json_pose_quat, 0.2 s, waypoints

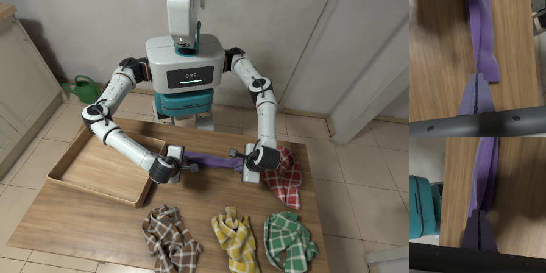R 434 -92 45, -54 36 -76, 70 -31 -64, 2. L 535 107 57, -38 -2 -93, -87 36 35, 2. Base. Camera 870 -168 800, -56 20 -80, 26 96 6
{"right": {"position": [0.434, -0.092, 0.045], "rotation": [0.315, -0.797, -0.494, 0.144], "gripper": 0.002}, "left": {"position": [0.535, 0.107, 0.057], "rotation": [0.163, 0.558, -0.807, -0.101], "gripper": 0.002}, "base": [0.000, 0.000, 0.000]}

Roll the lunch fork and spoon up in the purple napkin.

{"right": {"position": [0.437, -0.093, 0.040], "rotation": [0.319, -0.796, -0.494, 0.145], "gripper": 0.000}, "left": {"position": [0.540, 0.105, 0.051], "rotation": [0.159, 0.559, -0.808, -0.097], "gripper": 0.000}}
